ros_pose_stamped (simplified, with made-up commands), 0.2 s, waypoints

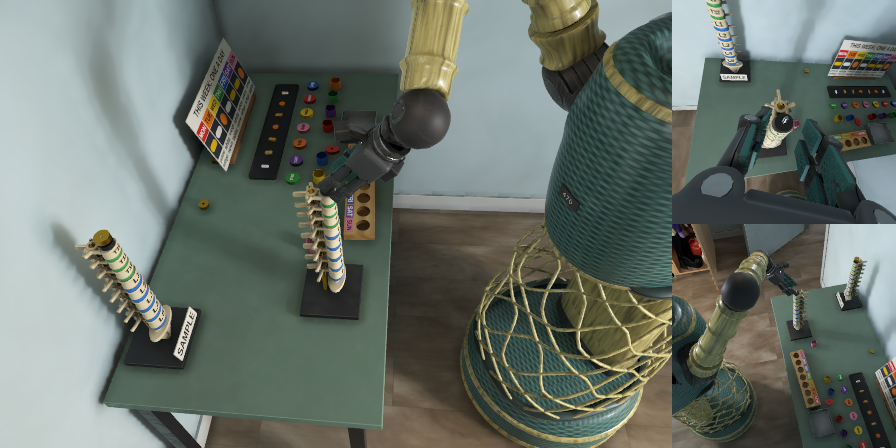R 653 -83 401, 46 -42 -78, -67 -74 1, 42. Base. Camera 800 554 1063, -13 -63 -77, -96 28 -7
pose: {position: {x: 0.6531, y: -0.0831, z: 0.4007}, orientation: {x: 0.881, y: -0.340, z: 0.305, w: 0.121}}
gripper: {position: 0.0424}
base: {forward: 0.0000, left: 0.0000, turn_left: 0.000}

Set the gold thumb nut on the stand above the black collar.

pose: {position: {x: 0.6332, y: -0.0785, z: 0.4145}, orientation: {x: 0.888, y: -0.346, z: 0.279, w: 0.114}}
